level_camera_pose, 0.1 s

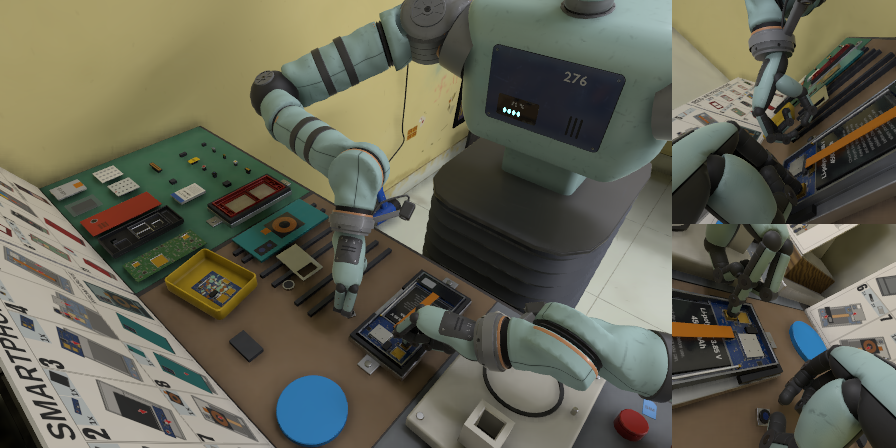R 24 519 424, -1 100 -5, -23 -5 -97, 3, tips 14 28 90, 15 50 92, 6 37 62. L 106 511 354, -36 91 21, 83 42 -36, 0, tips 18 -37 67, 14 -42 105, 5 -37 62. Base. Camera 537, 0 64 77, 100 -1 0
R506630356499600495477495403003t500500500i500500500m500500500 L526628338464591521583542464000t500500500i500500500m500500500 B500500500

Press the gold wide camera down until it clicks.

Rt500501500i500499500m500500499 L527630338465591521584541463000i500502500
